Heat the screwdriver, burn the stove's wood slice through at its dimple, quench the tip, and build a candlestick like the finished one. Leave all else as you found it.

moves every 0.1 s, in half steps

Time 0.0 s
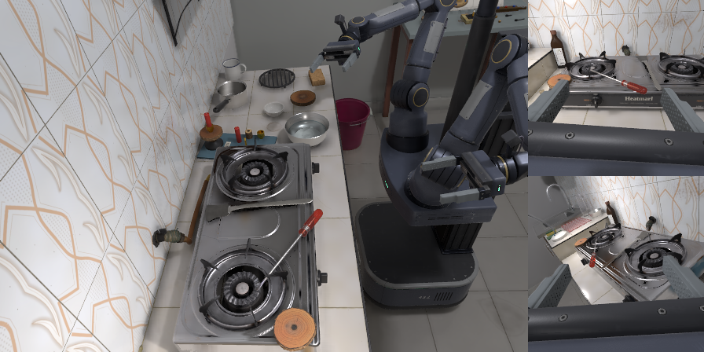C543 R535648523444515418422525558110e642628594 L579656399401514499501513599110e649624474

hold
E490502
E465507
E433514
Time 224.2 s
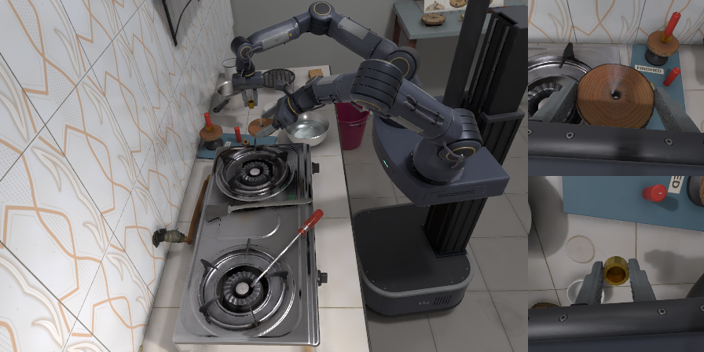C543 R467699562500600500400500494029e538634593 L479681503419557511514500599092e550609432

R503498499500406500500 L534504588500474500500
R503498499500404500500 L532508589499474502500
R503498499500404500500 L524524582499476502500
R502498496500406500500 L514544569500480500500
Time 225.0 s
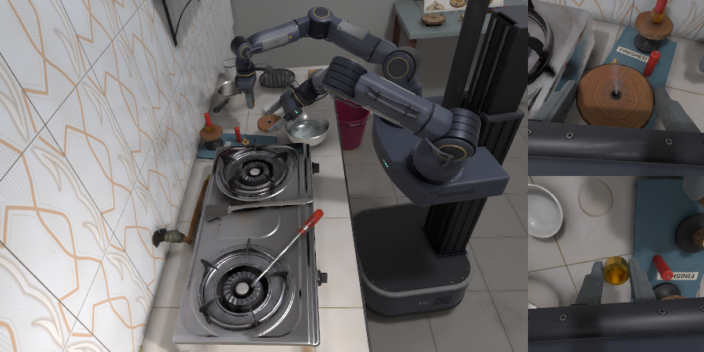C543 R467699562501600500493500400029e538639595 L483699528418557491489500599092e540625467

R502498501500444500500 L496520498
hold
hold
hold
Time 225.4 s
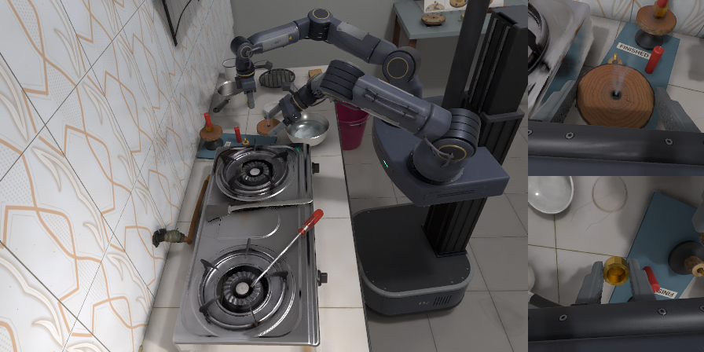C543 R467699563501600500517500402029e538640596 L482702528418557491489500599092e539626468

hold
L484500496
L465502491500498500500
L444506489
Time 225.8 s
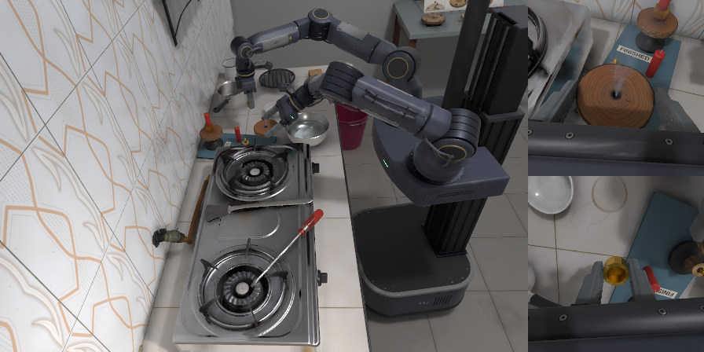C543 R467699563501600500517500401029e538640596 L478702527418557490488500599092e538628468

L437506491
L434506487
L440506488
L458508491
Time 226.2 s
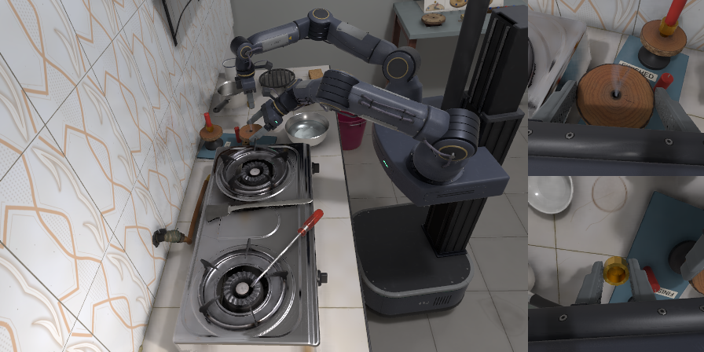C543 R467699563501600500517500401029e538640596 L464704525419557490488500599092e536633467

L472508495
L484512497
L490512498
L496512498
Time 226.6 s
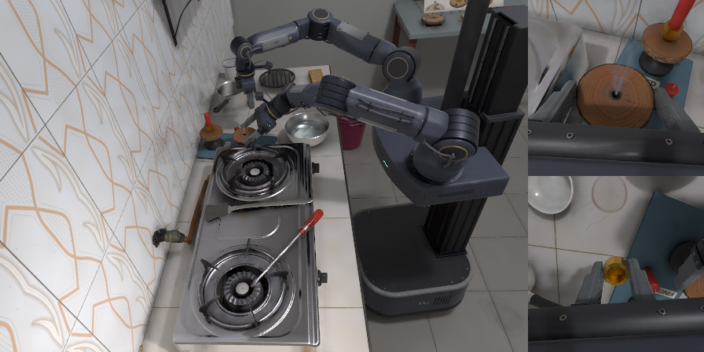C543 R467699563501600500517500401029e538640596 L459707525418557490488500599092e535636467

L501512498
hold
hold
hold
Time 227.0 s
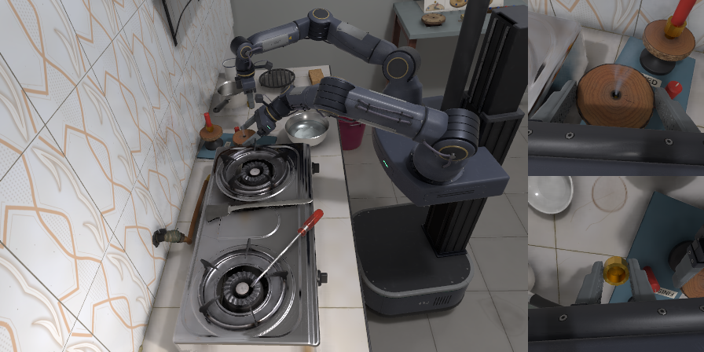C543 R467699563501600500517500401029e538640596 L458709525419557490488500599092e534637468

hold
L503506499
L501514498
L501518498
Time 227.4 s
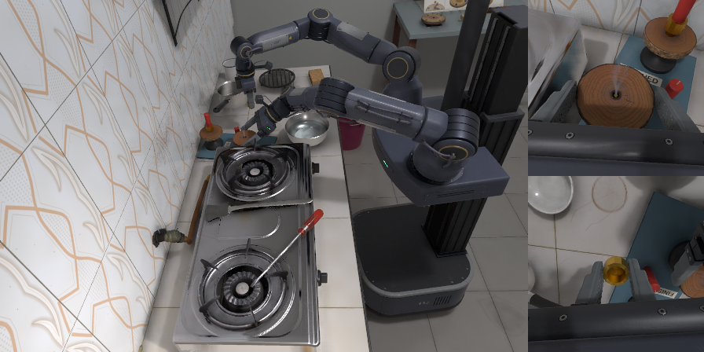C543 R467699563501600500517500401029e538640596 L458710525418557490488500599092e534638468

L503516497500500500514
L503508497
hold
hold
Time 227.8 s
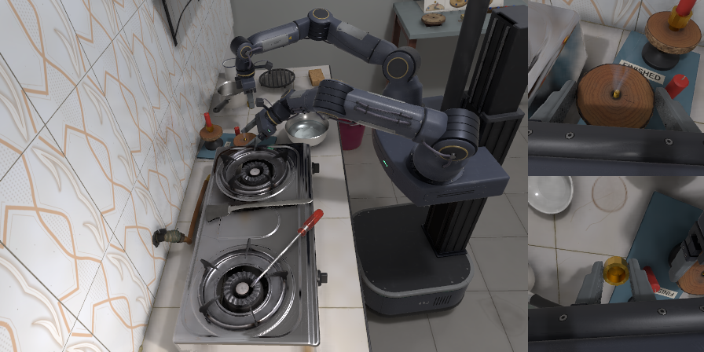C543 R467699563501600500517500401029e538640596 L458713525419557490488500599100e534640468

hold
hold
hold
hold
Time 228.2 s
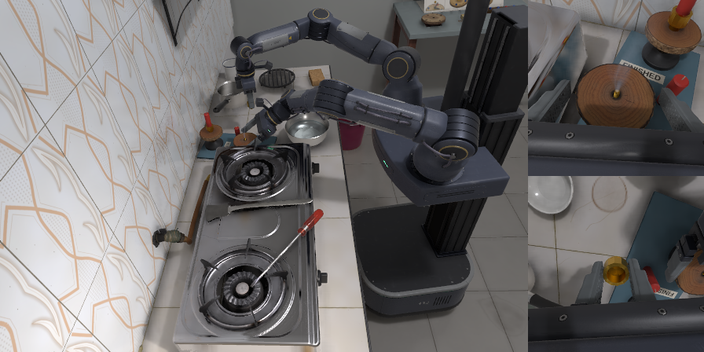C543 R467699563501600500517500401029e538640596 L458713525419557490488500599106e534640468

L503506499501490503500
R502498494499498502500 L503516499501478503500
R499498482 L504522500498472504500
R496496464500500500500 L504522500498468506500
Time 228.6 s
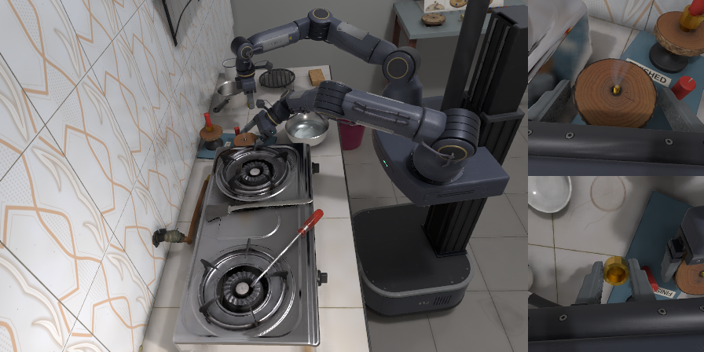C543 R467699561500600500518500402029e537640595 L459716525420556479475500597106e534645475

R490496437 L505524498498466506500
R485498418 L505524498498468506500
R483498406 L505524498498472504500
R484498409 L505522498498478504500
